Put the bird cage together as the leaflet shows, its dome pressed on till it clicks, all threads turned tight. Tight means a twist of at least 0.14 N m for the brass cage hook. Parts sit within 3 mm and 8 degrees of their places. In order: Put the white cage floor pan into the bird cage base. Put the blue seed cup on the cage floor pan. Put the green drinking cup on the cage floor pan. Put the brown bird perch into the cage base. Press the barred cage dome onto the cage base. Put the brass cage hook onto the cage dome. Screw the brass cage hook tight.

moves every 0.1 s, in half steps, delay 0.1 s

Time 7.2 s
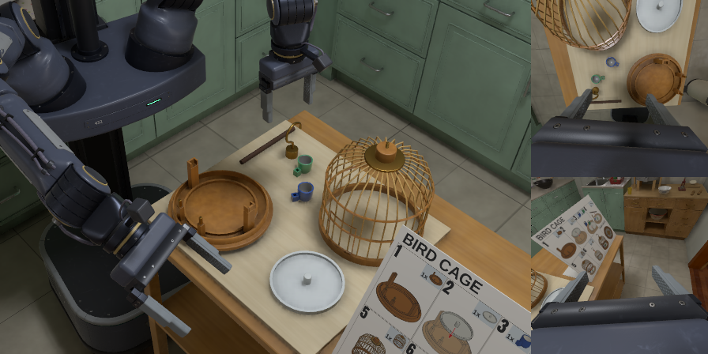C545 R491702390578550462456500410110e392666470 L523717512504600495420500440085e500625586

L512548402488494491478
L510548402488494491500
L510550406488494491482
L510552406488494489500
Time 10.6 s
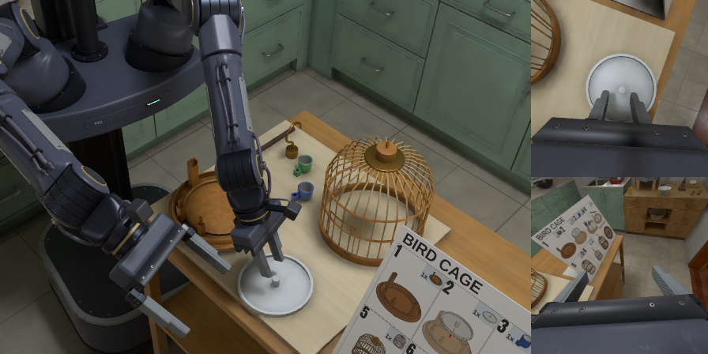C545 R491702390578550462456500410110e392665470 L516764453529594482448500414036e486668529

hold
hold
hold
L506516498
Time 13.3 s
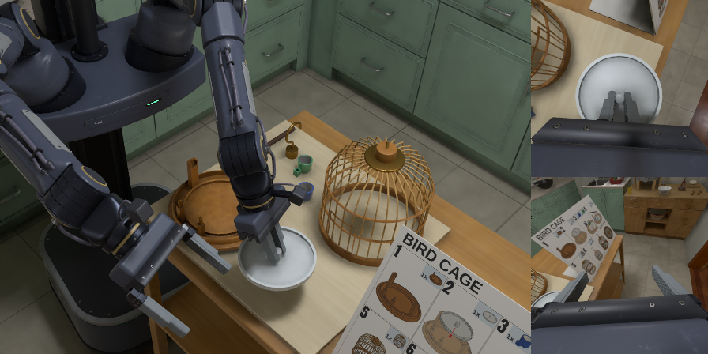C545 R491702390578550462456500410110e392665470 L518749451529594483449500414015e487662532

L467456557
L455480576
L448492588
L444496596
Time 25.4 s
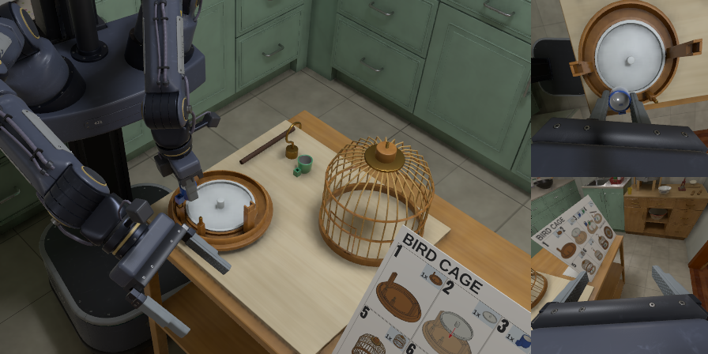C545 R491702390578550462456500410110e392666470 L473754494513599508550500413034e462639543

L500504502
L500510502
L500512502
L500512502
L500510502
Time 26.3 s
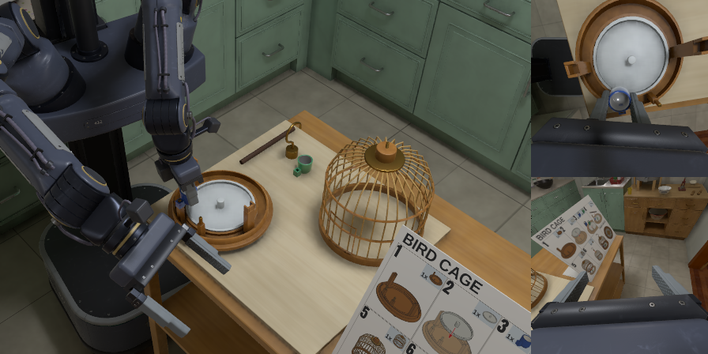C545 R491702390578550462456500410110e392666470 L473758494513599508550500413034e462641541

hold
hold
hold
hold
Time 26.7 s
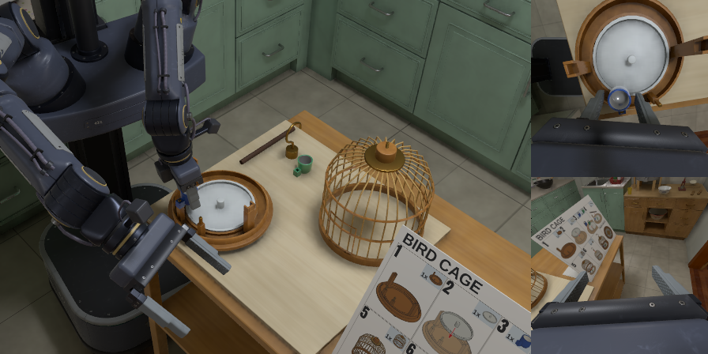C545 R491702390578550462456500410110e392666470 L473758494513599508550500413053e462641541

hold
hold
L500472502
L504448504500498502500
L521450517500492502500
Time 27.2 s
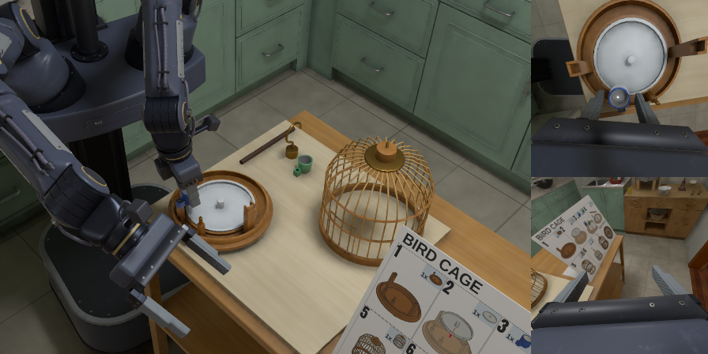C545 R491702390578550462456500410110e392666470 L473755493513599508550500413053e462640542

L547470532500488500500e533478526
L572486545500480500500
L586494554500474500500
L591500560500468500500
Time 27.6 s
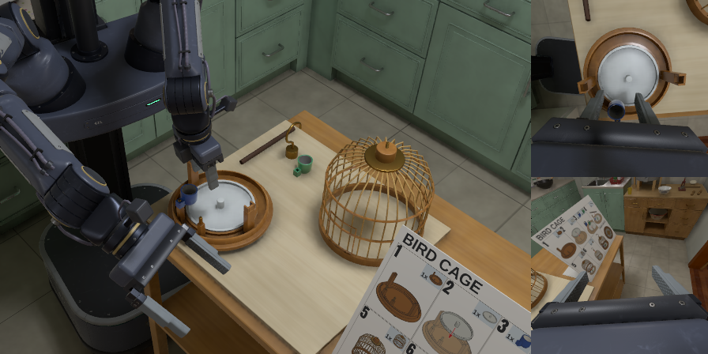C545 R491702390578550462456500410110e392666470 L484749500511599509560501420053e468634548

L591504560500466500500
L591506560500464500500
L591508560500464498500
L589510558500464498500
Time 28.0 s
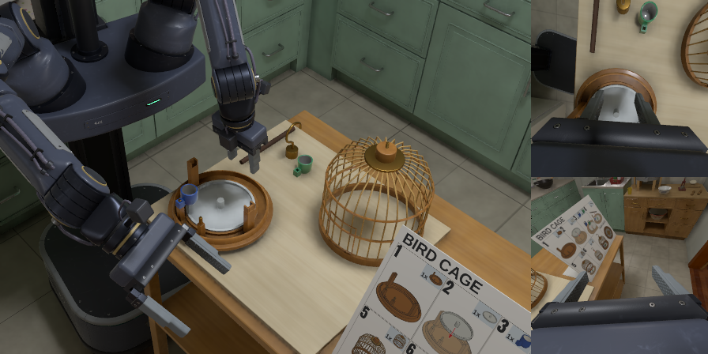C545 R491702390578550462456500410110e392666470 L503750512508599511578501437053e477632553

L589514560500464500500
L587518558498466500500
L585522558498468500500
L576526551500474500500e554522504
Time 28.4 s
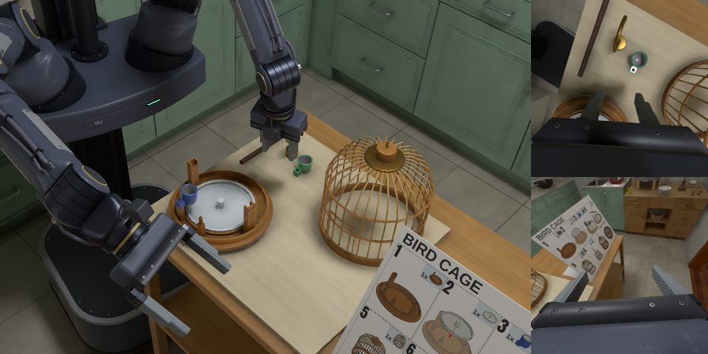C545 R491702390578550462456500410110e392666470 L523754525505599513591500460053e487634555

L564532545500480498500e550526500
L545534532500486498500
L523532521500490500500
L510520510
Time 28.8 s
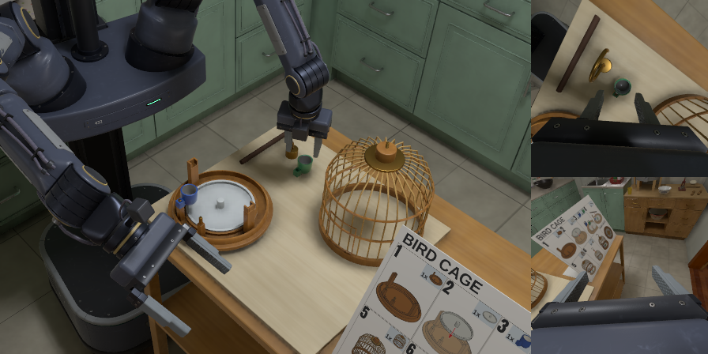C545 R491702390578550462456500410110e392665470 L535761533504599514596500472053e497638556

L504510506
hold
hold
hold
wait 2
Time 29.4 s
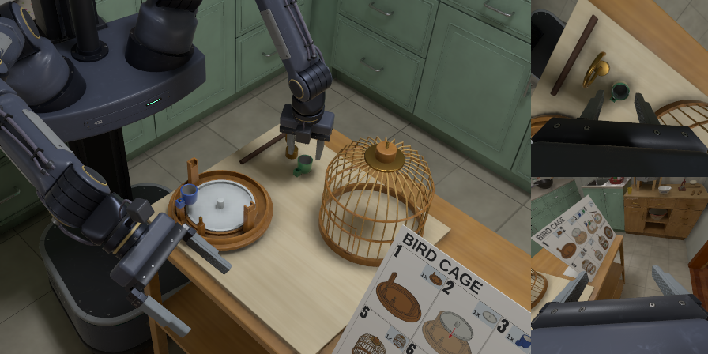C545 R491702390578550462456500410110e392665470 L536763534503599514596500474053e499640555

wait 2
L500514500
L502528500
L502534502
L502530504
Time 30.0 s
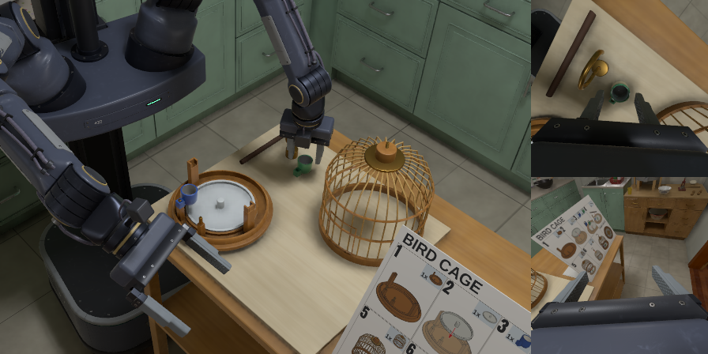C545 R491702390578550462456500410110e392665470 L536767533503599514596500474053e500642553

L502528506
L500526506
L500516504
hold
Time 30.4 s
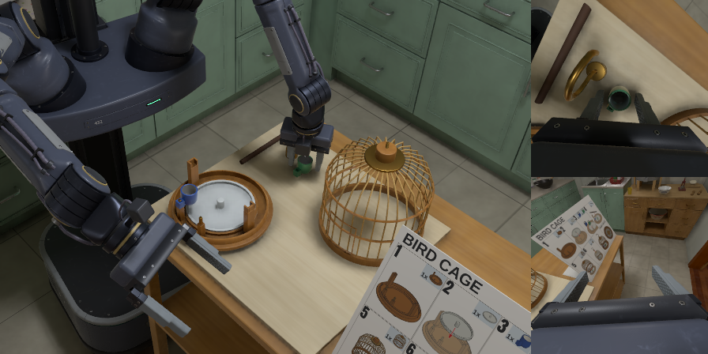C545 R491702390578550462456500410110e392665470 L536773534503599514596500474053e502647551

hold
L498498502500500498460
L498498502500500498460
L498498502500500500460
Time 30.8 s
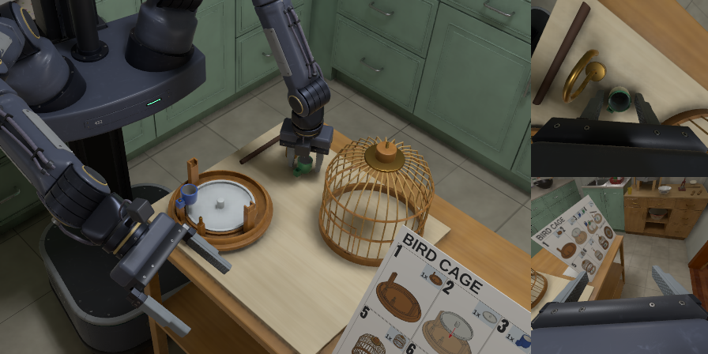C545 R491702390578550462456500410110e392665470 L536773534504599514596500474053e502647551

hold
L500500502498500500462
hold
hold
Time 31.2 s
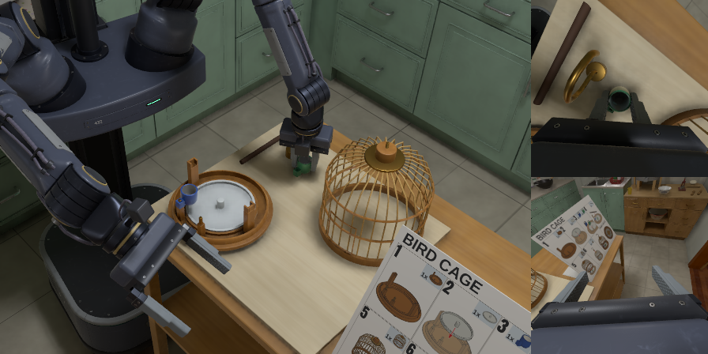C545 R491702390578550462456500410110e392665470 L536773534504599513596500474034e502647551

L500500500
hold
hold
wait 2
L494472496
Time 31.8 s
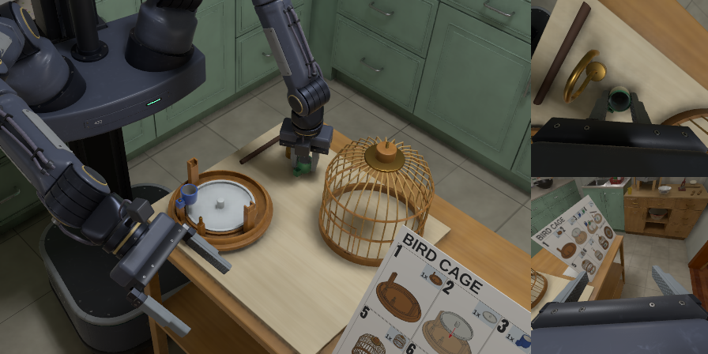C545 R491702390578550462456500410110e392665470 L536773534504599513596500474034e502647551

L485448485
L463440466
L442448447
L429456433
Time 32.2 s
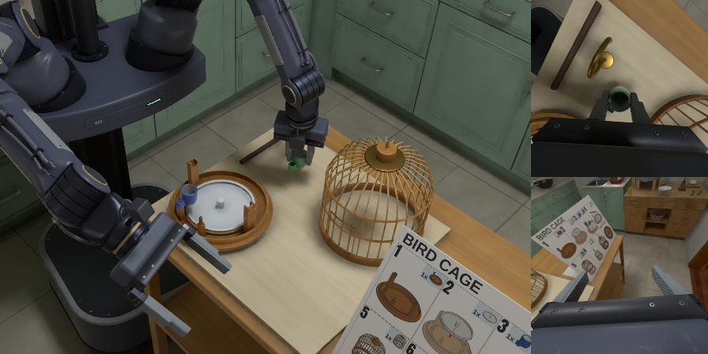C545 R491702390578550462456500410110e392665470 L531763529504599513596499474034e497642552

L425466429
L423472426e451500476
L421474424e453504476
L421478422e451510474
